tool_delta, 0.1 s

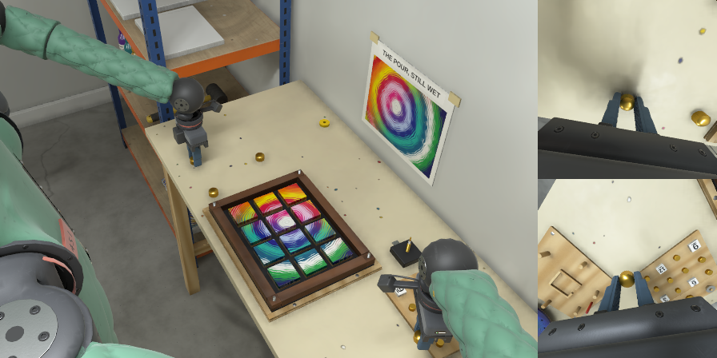R 274 917 527, -1 100 0, 4 0 100, 24. L -209 1015 1122, 0 100 0, 47 0 -89, 24. Base. Camera 1029, -1 70 72, 100 1 0

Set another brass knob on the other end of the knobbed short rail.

R500500500500500500476 L500500484500500500476 B500500500
